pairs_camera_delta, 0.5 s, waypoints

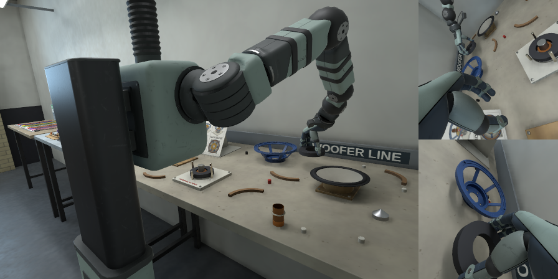R 379 37 895, 8 97 24, -23 -22 95, 81, tips 13 -10 103, 18 85 105, 3 86 105, -11 84 102. L -77 -62 1052, 8 97 24, -92 -3 39, 35, tips 12 -16 105, 20 -63 106, 6 -63 106, -9 -34 55. Base. Camera 351, -7 -97 -23

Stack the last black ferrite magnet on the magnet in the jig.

R: position x=-71 y=-10 z=-23 rotation rx=-1.9 ry=-20.2 rz=-4.7 grip=-12 thumb thumb_x=-1 thumb_y=+42 thumb_z=+1 index index_x=-1 index_y=-22 index_z=+2 middle middle_x=+1 middle_y=-17 middle_z=+0 ring ring_x=+0 ring_y=-5 ring_z=+1 | L: position x=+0 y=+0 z=+0 grip=+1 thumb thumb_x=+0 thumb_y=-1 thumb_z=+0 index index_x=+0 index_y=+0 index_z=+0 middle middle_x=+0 middle_y=-1 middle_z=+0 ring ring_x=+0 ring_y=+0 ring_z=+0 | base forward=+0 left=+0 turn_left=+0.0
